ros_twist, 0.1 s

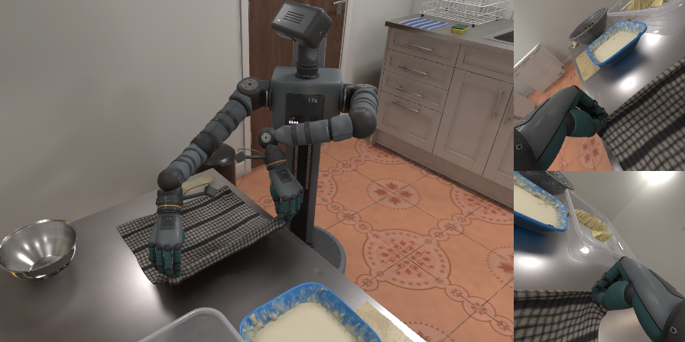R 695 -274 92, 28 4 -96, 94 20 28, 0, tips 14 39 125, 19 51 126, 4 51 126, -12 47 122, -28 50 109. L 464 -41 96, 10 -1 -99, -78 -62 -7, 0, tips 15 -44 124, 24 -53 126, 4 -53 127, -13 -47 122, -28 -49 109. Camera 1356 23 832, -83 -12 -55, -14 99 -1

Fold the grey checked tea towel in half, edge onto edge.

right_twist: {linear: {x: 0.088, y: 0.093, z: -0.084}, angular: {x: 0.06, y: -0.36, z: -0.12}}
right_gripper: {position: 0.000}
right_thumb: {thumb_x: 0.000, thumb_y: 0.000, thumb_z: 0.000}
right_index: {index_x: 0.000, index_y: 0.000, index_z: 0.000}
right_middle: {middle_x: 0.000, middle_y: 0.000, middle_z: 0.000}
right_ring: {ring_x: 0.000, ring_y: 0.000, ring_z: 0.000}
right_little: {little_x: 0.000, little_y: 0.000, little_z: 0.000}
left_twist: {linear: {x: 0.087, y: 0.085, z: -0.094}, angular: {x: 0.36, y: -0.13, z: 0.15}}
left_gripper: {position: 0.000}
left_thumb: {thumb_x: 0.000, thumb_y: 0.000, thumb_z: 0.000}
left_index: {index_x: 0.000, index_y: 0.000, index_z: 0.000}
left_middle: {middle_x: 0.000, middle_y: 0.000, middle_z: 0.000}
left_ring: {ring_x: 0.000, ring_y: 0.000, ring_z: 0.000}
left_little: {little_x: 0.000, little_y: 0.000, little_z: 0.000}
